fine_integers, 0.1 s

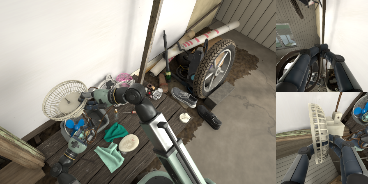R 641 -34 724, 69 55 -47, -37 -29 -88, 0, tips 0 8 137, 12 21 150, -12 21 150. L 630 -37 499, 29 -94 18, 95 30 6, 0, tips 0 -8 141, 12 8 143, -12 2 144. Camera 250 83 1340, 36 -43 -82, -68 -72 8
64068,-3357,72405,-18948,9173,-5422,0,0,790,13668,1152,2081,15013,-1151,2064,15006,62988,-3733,49866,9047,11559,-10019,0,0,-794,14127,1152,768,14251,-1152,214,14427

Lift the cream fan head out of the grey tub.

64530,-4350,72712,-18073,10020,-4375,0,0,2415,12545,1151,-1608,13114,-1152,-1728,13107,63972,-4807,51182,8278,10989,-10170,0,0,-3073,12217,1152,2647,12910,-1152,2390,12977
